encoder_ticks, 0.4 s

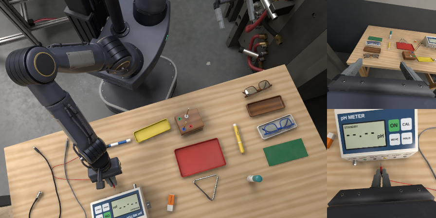R joints -58 -22 -122 114 -67 13 35, 220 -629 32, 31 -39 -87, -78 -63 0, 5. L joints -5 3 0 126 70 27 70, 446 76 240, 56 -68 -47, -76 -64 2, 110. Torso joints 453. Camera 396 -542 1022, -10 25 -96, 93 36 0
1386,1796,661,3349,1284,2196,2445,5,1990,2082,2046,3478,2849,2356,2847,110,453

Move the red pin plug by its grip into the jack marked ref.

1317,1808,616,3349,1247,2197,2513,0,1990,2082,2046,3478,2849,2356,2847,110,453
